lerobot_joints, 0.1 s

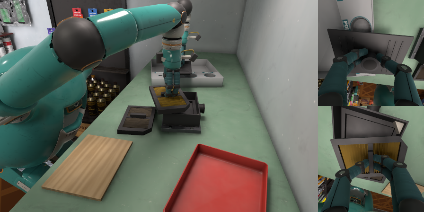R joints 155 46 -93 81 125 -91 134, 515 -7 114, -2 5 -100, 37 -93 -6, 6, tips 0 -12 145, 12 12 146, -12 11 146. L joints 149 85 -92 91 -67 103 -46, 527 310 120, 1 0 -100, 9 -100 0, 23, tips 0 20 145, 12 -15 146, -12 -25 146. Torso joints 282. Base. Camera 587 -649 402, -14 87 -47, 99 17 1
{"right_j1.pos": 154.5, "right_j2.pos": 46.4, "right_j3.pos": -93.3, "right_j4.pos": 81.3, "right_j5.pos": 124.6, "right_j6.pos": -90.7, "right_j7.pos": 133.6, "right_grip.pos": 5, "right_thumb_x.pos": 0.0, "right_thumb_y.pos": -11.7, "right_thumb_z.pos": 144.9, "right_index_x.pos": 11.5, "right_index_y.pos": 11.6, "right_index_z.pos": 146.0, "right_middle_x.pos": -11.5, "right_middle_y.pos": 11.4, "right_middle_z.pos": 146.4, "left_j1.pos": 149.1, "left_j2.pos": 84.8, "left_j3.pos": -91.9, "left_j4.pos": 91.0, "left_j5.pos": -67.0, "left_j6.pos": 103.3, "left_j7.pos": -46.4, "left_grip.pos": 19, "left_thumb_x.pos": 0.0, "left_thumb_y.pos": 20.4, "left_thumb_z.pos": 144.9, "left_index_x.pos": 11.5, "left_index_y.pos": -14.8, "left_index_z.pos": 145.6, "left_middle_x.pos": -11.5, "left_middle_y.pos": -25.4, "left_middle_z.pos": 146.5, "t1.pos": 281.8, "forward.pos": 0.0, "left.pos": 0.0, "turn_left.pos": 0.0}

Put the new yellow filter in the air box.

{"right_j1.pos": 155.0, "right_j2.pos": 42.6, "right_j3.pos": -94.7, "right_j4.pos": 76.3, "right_j5.pos": 124.9, "right_j6.pos": -89.6, "right_j7.pos": 144.4, "right_grip.pos": 0, "right_thumb_x.pos": 0.0, "right_thumb_y.pos": 10.8, "right_thumb_z.pos": 132.8, "right_index_x.pos": 11.5, "right_index_y.pos": -5.3, "right_index_z.pos": 138.7, "right_middle_x.pos": -11.5, "right_middle_y.pos": -7.2, "right_middle_z.pos": 137.8, "left_j1.pos": 149.1, "left_j2.pos": 84.8, "left_j3.pos": -91.8, "left_j4.pos": 91.0, "left_j5.pos": -67.0, "left_j6.pos": 103.4, "left_j7.pos": -46.3, "left_grip.pos": 7, "left_thumb_x.pos": 0.0, "left_thumb_y.pos": 5.4, "left_thumb_z.pos": 138.9, "left_index_x.pos": 11.5, "left_index_y.pos": -15.5, "left_index_z.pos": 145.7, "left_middle_x.pos": -11.5, "left_middle_y.pos": -0.9, "left_middle_z.pos": 136.8, "t1.pos": 281.9, "forward.pos": -0.1, "left.pos": 0.0, "turn_left.pos": 0.0}
